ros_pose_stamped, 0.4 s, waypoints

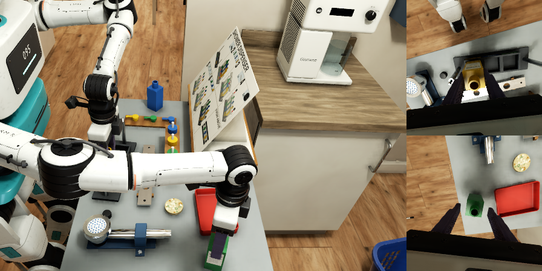R 626 -348 938, 0 0 -100, 30 95 0, 72. L 329 -75 919, 0 0 -100, 14 99 0, 45. Base. Camera 481 -769 1638, 13 75 -65, 99 -8 10
right_pose: {position: {x: 0.6264, y: -0.3478, z: 0.9376}, orientation: {x: -0.151, y: -0.989, z: 0.001, w: 0.002}}
right_gripper: {position: 0.0721}
left_pose: {position: {x: 0.3286, y: -0.0753, z: 0.9194}, orientation: {x: 0.069, y: 0.998, z: -0.002, w: 0.000}}
left_gripper: {position: 0.0453}
base: {forward: 0.0000, left: 0.0000, turn_left: 0.000}

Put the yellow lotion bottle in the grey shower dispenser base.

right_pose: {position: {x: 0.6265, y: -0.3474, z: 0.8983}, orientation: {x: -0.150, y: -0.989, z: 0.001, w: 0.002}}
right_gripper: {position: 0.0361}
left_pose: {position: {x: 0.3285, y: -0.0749, z: 0.9078}, orientation: {x: 0.069, y: 0.998, z: 0.000, w: 0.005}}
left_gripper: {position: 0.0563}
